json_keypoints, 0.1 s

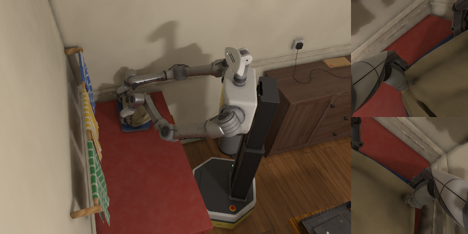R 818 -240 855, -16 -6 -99, 92 36 -17, 9, tips 17 41 133, 25 66 135, 7 67 136, -11 66 131. L 741 -61 853, -13 -13 -98, -92 -35 17, 7, tips 17 -41 133, 23 -64 135, 7 -65 135, -11 -63 131. Base. Camera 221 1192 2328, 10 -67 -74, -99 -15 0
{"right": {"points": [836.4, -232.1, 973.5, 804.3, -244.8, 857.6, 830.9, -234.3, 852.8], "thumb": [17.1, 41.1, 133.2], "index": [25.1, 65.6, 135.2], "middle": [6.6, 66.8, 135.7], "ring": [-11.4, 65.8, 131.4]}, "left": {"points": [756.9, -45.7, 971.2, 728.2, -65.7, 855.6, 753.3, -56.2, 851.0], "thumb": [17.0, -40.9, 133.4], "index": [23.0, -64.3, 135.4], "middle": [6.5, -64.6, 135.5], "ring": [-11.0, -62.7, 131.1]}, "base": [0.0, 0.0, 0.000]}

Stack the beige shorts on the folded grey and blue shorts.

{"right": {"points": [839.0, -231.2, 973.4, 801.6, -245.9, 858.5, 838.8, -231.3, 851.7], "thumb": [15.4, 30.6, 134.9], "index": [24.6, 68.0, 135.7], "middle": [6.6, 67.6, 135.2], "ring": [-11.0, 69.0, 131.0]}, "left": {"points": [759.5, -45.2, 971.3, 726.4, -66.8, 856.5, 760.2, -54.0, 850.2], "thumb": [15.3, -32.6, 135.2], "index": [25.5, -65.8, 135.5], "middle": [6.6, -66.4, 135.5], "ring": [-11.0, -66.4, 131.4]}, "base": [0.0, -0.3, -0.001]}
